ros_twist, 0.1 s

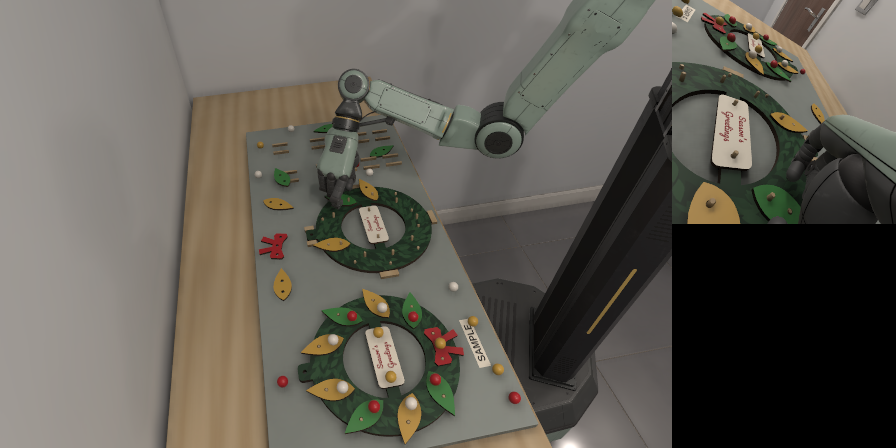R 554 141 896, 0 6 -100, 6 100 6, 26, tips 22 24 129, 22 87 131, 8 52 82, -14 49 72. Base. Camera 310 901 1636, 23 -65 -72, -95 -30 -3

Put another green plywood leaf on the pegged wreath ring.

twist: {linear: {x: 0.000, y: 0.000, z: 0.000}, angular: {x: 0.00, y: 0.00, z: 0.00}}
gripper: {position: 0.025}
thumb: {thumb_x: 0.000, thumb_y: 0.000, thumb_z: 0.000}
index: {index_x: 0.000, index_y: 0.000, index_z: 0.000}
middle: {middle_x: 0.000, middle_y: 0.000, middle_z: 0.000}
ring: {ring_x: 0.000, ring_y: -0.001, ring_z: 0.018}
cmd_vel: {linear: {x: 0.000, y: 0.000}, angular: {z: 0.00}}
